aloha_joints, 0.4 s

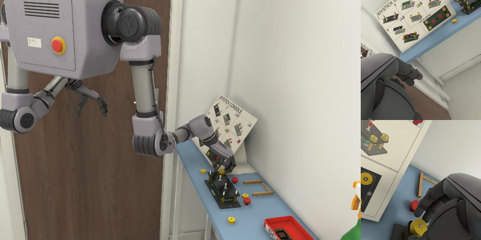R joints -3 6 85 -29 -72 77, 410 -410 864, -1 0 -100, 36 -93 -1, 28, tips 15 25 124, 22 68 125, 5 68 125, -12 42 57, -28 39 52. L joints -17 -2 139 25 -94 -39, 320 190 1019, 0 0 -100, -70 72 0, 96, tips 15 12 123, 26 -105 124, 5 -106 125, -16 -106 122, -40 -102 103. Torso joints 615. Base. Camera -721 -684 1484, 87 37 -34, 41 -91 6
[-0.302, -0.026, 2.429, 0.433, -1.645, -0.672, 1.00, 0.015, 0.012, 0.123, 0.026, -0.105, 0.124, 0.005, -0.106, 0.125, -0.016, -0.106, 0.122, -0.040, -0.102, 0.103, -0.046, 0.113, 1.484, -0.514, -1.248, 1.340, 0.29, 0.015, 0.025, 0.124, 0.022, 0.068, 0.125, 0.005, 0.068, 0.125, -0.012, 0.042, 0.057, -0.028, 0.039, 0.052, 0.615, 0.000, 0.000, 0.000]

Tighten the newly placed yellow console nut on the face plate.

[-0.302, -0.028, 2.429, 0.431, -1.645, -0.673, 1.00, 0.015, 0.012, 0.123, 0.026, -0.105, 0.124, 0.005, -0.106, 0.125, -0.016, -0.106, 0.122, -0.040, -0.102, 0.103, -0.221, 0.325, 1.664, 0.050, -0.841, 0.456, 0.31, 0.015, 0.024, 0.124, 0.022, 0.069, 0.125, 0.005, 0.069, 0.125, -0.011, 0.040, 0.066, -0.027, 0.038, 0.059, 0.615, 0.000, 0.000, 0.000]
